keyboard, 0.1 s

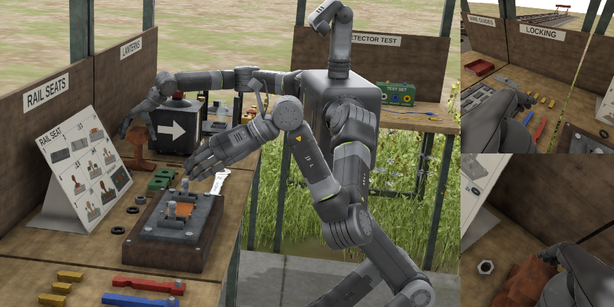R -293 674 2183, 5 100 -6, -99 5 11, 96, tips 16 -12 123, 21 105 124, 4 106 125, -12 107 121, -28 104 102. L -19 474 1367, -39 77 51, 79 0 61, 96, tips 15 12 123, 21 -106 124, 4 -106 125, -13 -107 122, -28 -104 102. Base. Camera 794, 2 31 95, 100 -6 0

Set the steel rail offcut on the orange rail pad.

R> f5 s1
